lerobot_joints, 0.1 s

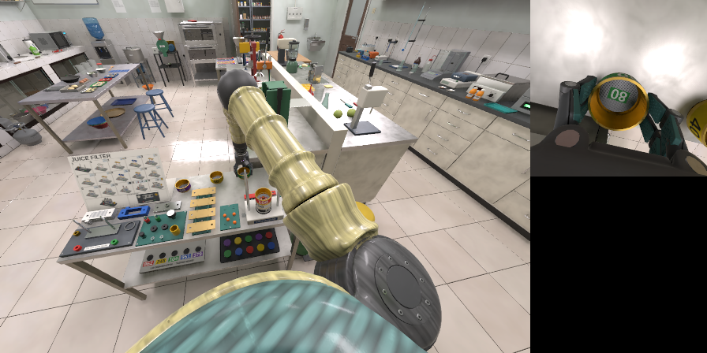R joints 109 12 -16 73 18 -38 -1, 836 -496 32, -1 0 -100, 50 87 -1, 79. Torso joints 710. Base. Head -41 44. Camera 113 -54 802, 55 -47 -69, -65 -76 0
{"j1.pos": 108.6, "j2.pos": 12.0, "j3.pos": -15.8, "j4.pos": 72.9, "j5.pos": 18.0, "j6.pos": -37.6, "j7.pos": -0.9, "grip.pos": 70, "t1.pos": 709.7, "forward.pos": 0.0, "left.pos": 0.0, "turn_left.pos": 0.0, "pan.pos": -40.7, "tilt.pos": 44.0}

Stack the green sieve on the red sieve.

{"j1.pos": 109.6, "j2.pos": 11.9, "j3.pos": -16.0, "j4.pos": 73.5, "j5.pos": 17.9, "j6.pos": -37.9, "j7.pos": -0.9, "grip.pos": 62, "t1.pos": 709.7, "forward.pos": 0.0, "left.pos": 0.0, "turn_left.pos": 0.0, "pan.pos": -40.7, "tilt.pos": 44.0}
